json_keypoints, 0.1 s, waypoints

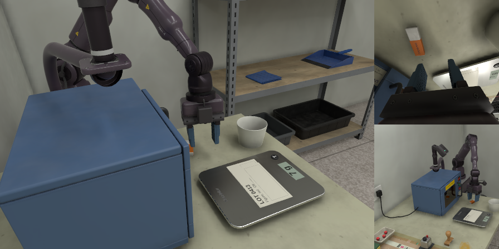R 274 -349 58, -2 -13 -99, 97 -25 1, 48. Camera 45 -848 407, 31 82 -49, 92 -38 -5
{"arm": {"points": [276.5, -333.1, 177.3, 240.8, -340.9, 58.1, 306.7, -357.7, 58.8]}}

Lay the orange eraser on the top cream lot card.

{"arm": {"points": [260.3, -312.7, 178.6, 223.3, -318.3, 59.1, 292.5, -334.3, 59.6]}}
